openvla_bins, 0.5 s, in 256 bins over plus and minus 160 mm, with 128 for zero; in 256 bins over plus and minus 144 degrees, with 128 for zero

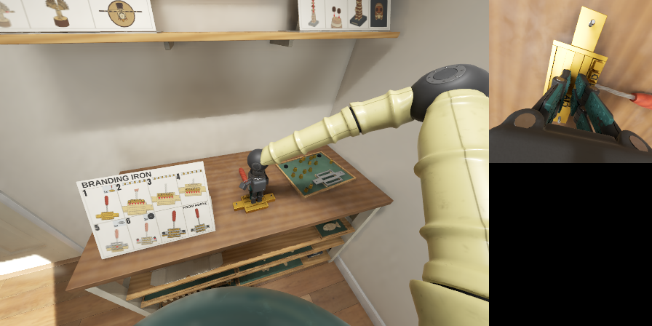R 53 166 775, 0 77 64, -29 -62 73, 12. Base. Camera 664, 0 -77 -64

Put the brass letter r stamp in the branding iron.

128 127 127 128 128 128 61 128 128 128
